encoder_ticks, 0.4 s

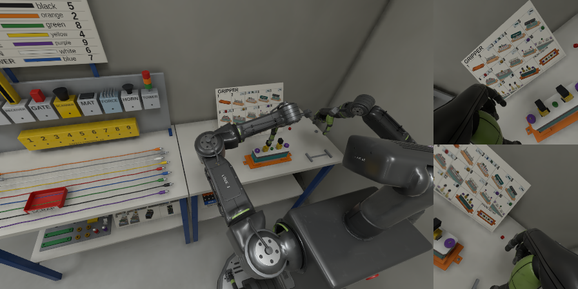R joints 77 68 -52 110 71 -87 37, 489 -338 222, -1 0 -100, 100 -1 -1, 45, tips 15 5 125, 16 86 126, 6 44 74, -10 40 66, -21 39 59. L joints 98 11 -77 97 63 -99 80, 488 -39 232, -1 0 -100, -100 0 1, 45, tips 15 -5 125, 16 -87 126, 6 -43 74, -10 -40 66, -21 -39 60. Torso joints 352. Base. Camera -40 387 815, 65 -24 -72, -29 -96 7
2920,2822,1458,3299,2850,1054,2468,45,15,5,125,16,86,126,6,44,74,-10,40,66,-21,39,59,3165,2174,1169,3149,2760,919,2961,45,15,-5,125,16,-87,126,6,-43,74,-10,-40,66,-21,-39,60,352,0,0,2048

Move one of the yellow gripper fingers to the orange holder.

2908,2827,1454,3307,2844,1067,2473,24,15,22,125,16,74,125,6,44,74,-10,40,66,-21,39,59,3161,2100,1133,3094,2741,949,2997,23,15,-22,125,16,-74,125,6,-43,74,-10,-40,66,-21,-39,59,353,0,0,2048
